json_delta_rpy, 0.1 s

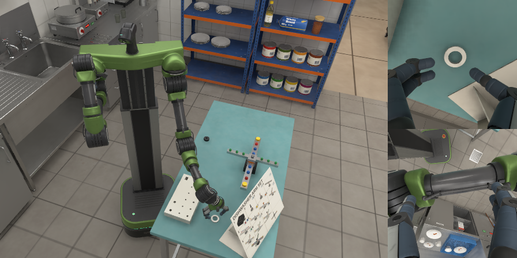R 253 -202 1518, 0 0 -100, 100 0 0, 126, tips 0 -75 146, 12 74 147, -12 74 147. L 642 376 899, 0 0 -100, -1 100 0, 55, tips 0 37 134, 12 -36 136, -12 -36 136. Base. Camera 1565 55 2451, -72 14 -68, 16 99 3

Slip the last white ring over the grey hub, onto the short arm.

{"left": {"position": {"x": -1.0, "y": 1.9, "z": -10.9}}}
